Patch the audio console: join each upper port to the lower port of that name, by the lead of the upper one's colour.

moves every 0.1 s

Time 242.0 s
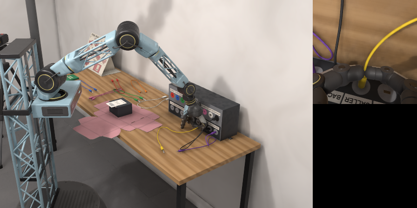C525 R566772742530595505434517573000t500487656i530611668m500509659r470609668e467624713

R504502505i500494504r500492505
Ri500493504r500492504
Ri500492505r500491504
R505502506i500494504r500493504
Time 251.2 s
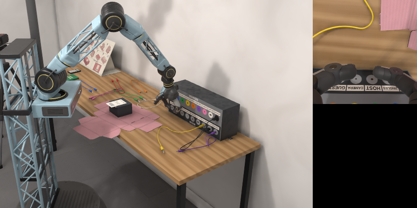C525 R525753768514598517438495579026t500474658i530625656m500524660r470624657e450600713

R466500548500501500500
R466500547
R465500547
R465500547500501501500
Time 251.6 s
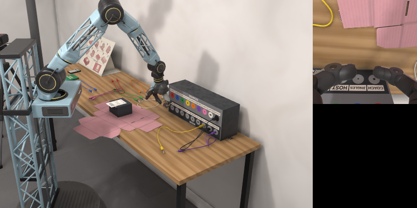C525 R512753785514598517439495579026t500474658i530625656m500524660r470624657e446595729

R466500547
R467500547500501500500
R469500548
R471501549500501500500
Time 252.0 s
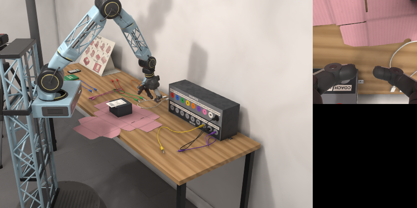C525 R497753807514598516440495580026t500474658i530625656m500524660r470624657e440592745

R478502552e490501542
R485503553e493505542
R492504556
R497506556
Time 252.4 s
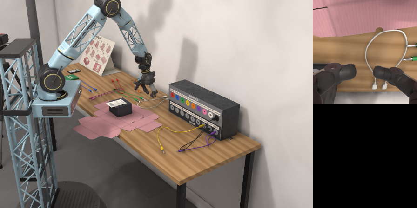C525 R492755826514598516441495581026t500474658i530625656m500524660r470624657e437594762

R503506555501500499500
R507507554
R514507550503501497500
R522509546504501495500
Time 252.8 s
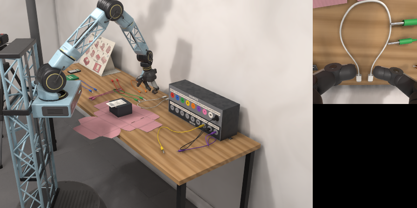C525 R495758850516597518442495581026t500474658i530625656m500524660r470624657e439602776

R528509542505501494500
R532509539505501493500
R532508533505501493500
R527507529504500494500
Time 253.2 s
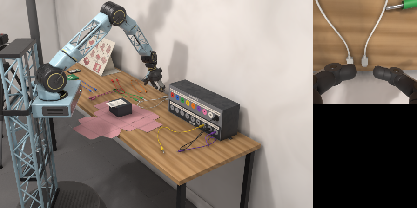C525 R508762866524594523442495582026t500474658i530625656m500524660r470624657e441611786

R520505520503500495500
R513503513
R506500506502501498500
R503499501
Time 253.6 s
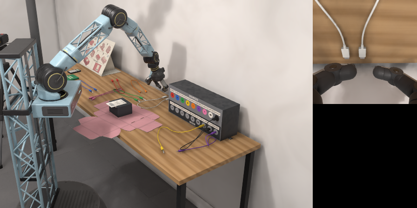C525 R512763872527593525443495582026t500474658i530625656m500524660r470624657e442616791

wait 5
R500499499
hold
hold
hold
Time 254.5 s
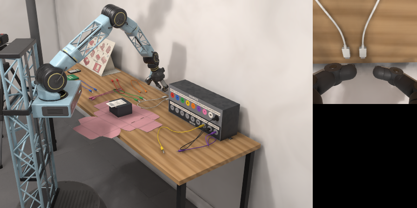C525 R512763871528593526443495582026t500474658i530625656m500524660r470624657e442615791

R501505500500499500500
R502511500
R502520500500498500500
R502525500500498500500
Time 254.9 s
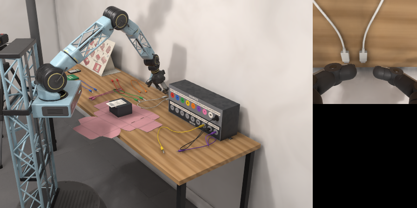C525 R513768871527593526441495581026t500474658i530625656m500524660r470624657e444618792

R501525500
R501523500500499500500
R500518500
R500514500
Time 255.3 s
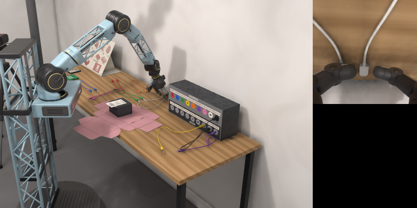C525 R513777871527593526440495580026t500474658i530625656m500524660r470624657e447625794

R500508500
R499505500
hold
R500502500
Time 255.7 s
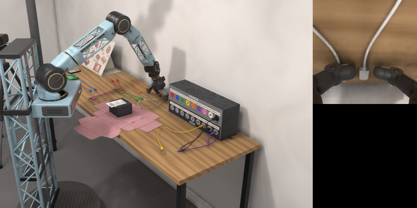C525 R513779871527593526440495580026t500474658i530625656m500524660r470624657e447626795

hold
hold
Rt500503500m500498500
Rt500506500m500495500
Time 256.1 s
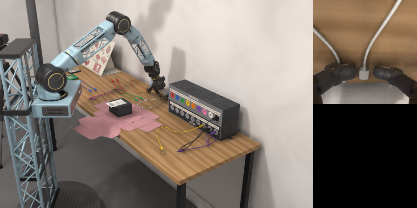C525 R513779872527593526440495580024t500476657i530625656m500523660r470624657e447627795

hold
Rm500495500
Rt500503500m500495500
Rm500495500
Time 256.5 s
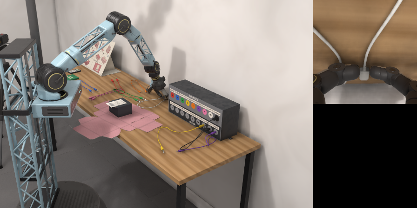C525 R513779871527593526440495580013t500480658i530625656m500517660r470624657e447627795

Rt500503500m500495500
Rt500504500m500495500
Rt500499500m500499500
Rt500502498i500497503m500495497r500497502
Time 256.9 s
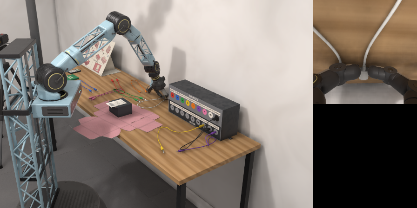C525 R513779871527593526440495580011t500481658i530625656m500515661r470624657e447627795

Ri500493506m500494496r500494505
Rt500504498m500494497r500493506
Rm500493497
Rt500505498i500494504r500494505
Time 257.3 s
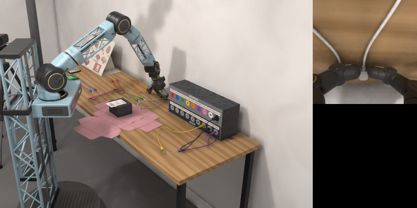C525 R513779872527593526440494580010t500480658i530620661m500514660r470618663e447627795

Ri500493505m500492496r500495504
R500501500t500506497i500492506m500491495r500495503
R500502499
Rt500507497i500493505m500490495r500497502
